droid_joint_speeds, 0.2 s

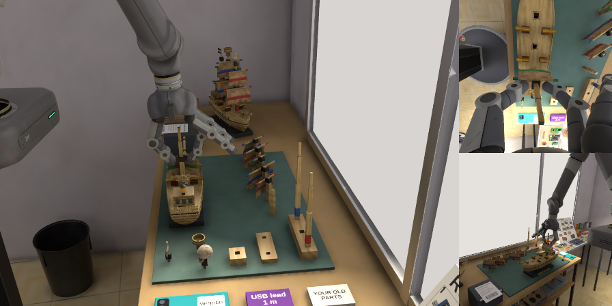R joints -41 24 -21 133 17 25 -13, 437 146 195, 7 2 -100, 99 12 7, 26, tips 0 -26 176, 30 123 158, 0 23 178, -30 124 157. Torso joints 846. Base. Camera 598 -830 668, -4 90 -43, 100 3 -3

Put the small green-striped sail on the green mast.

[-0.35, -0.23, -0.38, -0.01, -0.21, 0.32, 0.03, 0.83, 0.000, 0.000, 0.000, 0.000, 0.000, 0.000, 0.000, 0.000, 0.000, 0.000, 0.000, 0.000, -0.001, 0.000, 0.000, 0.00]
